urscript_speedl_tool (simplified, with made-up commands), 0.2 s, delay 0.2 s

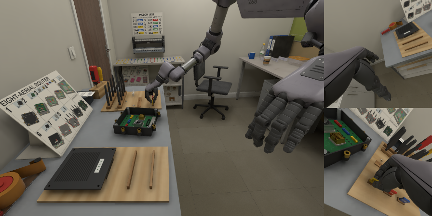R -78 467 977, 1 100 0, -100 1 -4, 3, tips 15 37 125, 21 54 126, 5 56 125, -11 40 66, -27 37 60. L 217 194 263, 0 100 0, 95 0 31, 96, tips 15 12 123, 26 -105 124, 5 -106 125, -16 -106 122, -40 -102 103. Base. Camera 1366, -2 47 88, 100 3 0

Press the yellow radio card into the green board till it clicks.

right: speedl(in_tool([0.000, 0.000, 0.000, 0.00, 0.00, 0.00]), a=5)
right: rq_move(255)
right: set_thumb([0.014, 0.142, -0.058])
right: set_index([-0.006, -0.076, -0.029])
right: set_middle([0.000, -0.032, -0.028])
right: set_ring([0.000, 0.000, -0.015])
right: set_little([0.000, 0.001, -0.018])
left: speedl(in_tool([0.000, 0.000, 0.000, 0.00, 0.00, 0.00]), a=5)
left: rq_move(0)
left: set_thumb([0.000, 0.000, 0.000])
left: set_index([0.000, 0.000, 0.000])
left: set_middle([0.000, 0.000, 0.000])
left: set_ring([0.000, 0.000, 0.000])
left: set_little([0.000, 0.000, 0.000])
set_base([0.000, 0.000, 0.00])
